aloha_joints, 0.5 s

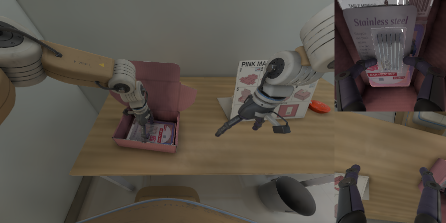R joints 131 37 -115 127 -71 24 77, 321 -252 150, 0 0 -100, -18 98 0, 126, tips 0 -74 146, 0 73 147. L joints 108 6 -123 91 -50 17 -11, 405 83 21, -1 -14 -99, 99 -12 0, 51, tips 0 34 134, 0 -34 135. Torso joints 438. Base. Head 0 49. Camera 105 -1 504, 65 0 -76, 0 -100 0
[1.888, 0.106, -2.155, 1.581, -0.867, 0.294, -0.186, 0.41, 0.000, 0.034, 0.134, 0.000, -0.034, 0.135, 2.294, 0.643, -2.011, 2.225, -1.242, 0.419, 1.352, 1.00, 0.000, -0.074, 0.146, 0.000, 0.073, 0.147, 0.438, 0.000, 0.000, 0.000, 0.001, 0.856]

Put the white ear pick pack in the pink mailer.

[1.883, 0.104, -2.159, 1.577, -0.865, 0.293, -0.188, 0.53, 0.000, 0.039, 0.136, 0.000, -0.046, 0.145, 2.293, 0.641, -2.011, 2.220, -1.243, 0.420, 1.349, 1.00, 0.000, -0.074, 0.147, 0.000, 0.072, 0.147, 0.438, 0.000, 0.000, 0.000, 0.002, 0.856]
